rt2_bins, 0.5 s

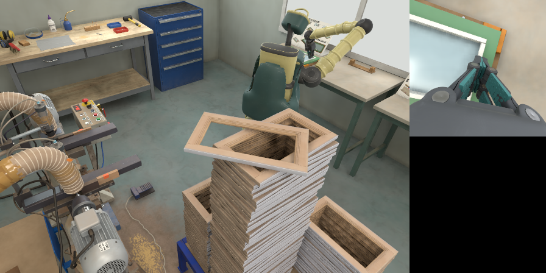R 678 -46 68, 39 -16 -91, -38 -92 0, 0. Base. Camera -2038 -637 1153, 66 43 -62, 55 -84 0

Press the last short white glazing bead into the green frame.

0 128 128 122 128 128 128 255 128 128 128
